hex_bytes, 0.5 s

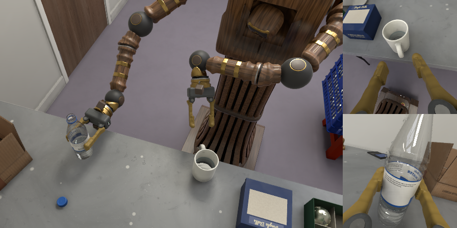R -268 789 484, -44 -1 -90, -90 0 44, 56. L 140 758 549, 7 67 -74, -99 0 -10, 50. Camera 888, 4 79 61, 100 -5 0

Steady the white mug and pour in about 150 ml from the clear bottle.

7997FD7FB8008008007588008008008008008007F9
